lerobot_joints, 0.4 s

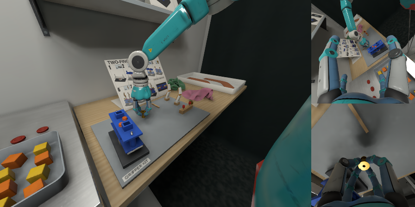R joints 89 52 -117 91 -79 49 41, 476 -282 929, 0 0 -100, -99 -14 0, 17, tips 0 -15 123, 18 0 123, 0 15 123, -12 0 123. L joints 51 42 -16 111 -75 77 -114, 419 93 1265, 1 -89 -46, -100 -1 0, 126, tips 0 73 123, 73 0 123, 0 -73 123, -73 0 123. Torso joints 559. Base. Head -42 28. Camera 144 -61 1182, 66 -59 -47, -67 -74 0
{"right_j1.pos": 89.4, "right_j2.pos": 52.5, "right_j3.pos": -116.6, "right_j4.pos": 91.4, "right_j5.pos": -78.6, "right_j6.pos": 49.1, "right_j7.pos": 41.2, "right_grip.pos": 13, "right_thumb_x.pos": 0.0, "right_thumb_y.pos": -14.9, "right_thumb_z.pos": 123.1, "right_index_x.pos": 18.0, "right_index_y.pos": 0.0, "right_index_z.pos": 122.8, "right_middle_x.pos": 0.0, "right_middle_y.pos": 15.3, "right_middle_z.pos": 123.4, "right_ring_x.pos": -12.4, "right_ring_y.pos": 0.0, "right_ring_z.pos": 122.6, "left_j1.pos": 51.3, "left_j2.pos": 42.5, "left_j3.pos": -15.6, "left_j4.pos": 111.1, "left_j5.pos": -75.1, "left_j6.pos": 76.7, "left_j7.pos": -113.7, "left_grip.pos": 100, "left_thumb_x.pos": 0.0, "left_thumb_y.pos": 72.7, "left_thumb_z.pos": 123.1, "left_index_x.pos": 72.8, "left_index_y.pos": 0.0, "left_index_z.pos": 123.1, "left_middle_x.pos": 0.0, "left_middle_y.pos": -72.8, "left_middle_z.pos": 123.1, "left_ring_x.pos": -72.8, "left_ring_y.pos": 0.0, "left_ring_z.pos": 123.1, "t1.pos": 559.4, "forward.pos": 0.0, "left.pos": 0.0, "turn_left.pos": 0.0, "pan.pos": -42.0, "tilt.pos": 27.9}

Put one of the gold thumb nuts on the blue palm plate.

{"right_j1.pos": 90.5, "right_j2.pos": 53.4, "right_j3.pos": -116.3, "right_j4.pos": 92.6, "right_j5.pos": -78.3, "right_j6.pos": 49.9, "right_j7.pos": 41.3, "right_grip.pos": 1, "right_thumb_x.pos": 0.0, "right_thumb_y.pos": 8.0, "right_thumb_z.pos": 109.2, "right_index_x.pos": -12.0, "right_index_y.pos": 0.0, "right_index_z.pos": 102.8, "right_middle_x.pos": 1.0, "right_middle_y.pos": -16.7, "right_middle_z.pos": 101.4, "right_ring_x.pos": 15.5, "right_ring_y.pos": 0.0, "right_ring_z.pos": 101.7, "left_j1.pos": 51.3, "left_j2.pos": 42.5, "left_j3.pos": -15.6, "left_j4.pos": 111.1, "left_j5.pos": -75.1, "left_j6.pos": 76.7, "left_j7.pos": -113.7, "left_grip.pos": 100, "left_thumb_x.pos": 0.0, "left_thumb_y.pos": 72.7, "left_thumb_z.pos": 123.1, "left_index_x.pos": 72.8, "left_index_y.pos": 0.0, "left_index_z.pos": 123.1, "left_middle_x.pos": 0.0, "left_middle_y.pos": -72.8, "left_middle_z.pos": 123.1, "left_ring_x.pos": -72.8, "left_ring_y.pos": 0.0, "left_ring_z.pos": 123.1, "t1.pos": 559.4, "forward.pos": 0.1, "left.pos": 0.0, "turn_left.pos": 0.0, "pan.pos": -42.0, "tilt.pos": 27.9}
